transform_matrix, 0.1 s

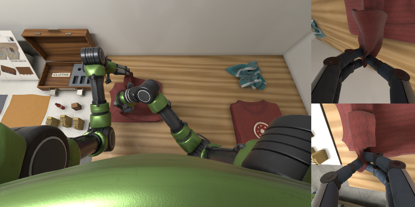R 335 161 159, 0 29 -96, -6 -96 -29, 0, tips 0 -7 144, 12 8 145, -12 8 147. L 543 162 159, 21 -65 -73, 21 76 -62, 2, tips 0 12 144, 12 -7 147, -12 -6 147. Base. Head 0 68. Camera 90 1 827, 37 0 -93, 0 -100 0
right matrix: 0.998 -0.056 0.001 0.335 -0.054 -0.956 0.290 0.161 -0.016 -0.289 -0.957 0.159; gripper: 0.000; thumb: 0.000 -0.007 0.144; index: 0.012 0.008 0.145; middle: -0.012 0.008 0.147
left matrix: -0.956 0.208 0.207 0.543 0.026 0.760 -0.649 0.162 -0.292 -0.615 -0.732 0.159; gripper: 0.002; thumb: 0.000 0.012 0.144; index: 0.012 -0.007 0.147; middle: -0.012 -0.006 0.147
base: 0.000 0.000 0.000
head: -0.002 1.185

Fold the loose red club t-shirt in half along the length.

right matrix: 0.998 -0.057 0.000 0.335 -0.053 -0.933 0.355 0.183 -0.020 -0.355 -0.935 0.140; thumb: 0.000 0.019 0.128; index: 0.012 -0.012 0.135; middle: -0.012 -0.016 0.135
left matrix: -0.970 0.183 0.161 0.544 0.048 0.790 -0.612 0.184 -0.239 -0.585 -0.775 0.140; gripper: 0.000; thumb: 0.000 -0.014 0.129; index: 0.012 0.017 0.134; middle: -0.012 0.017 0.134
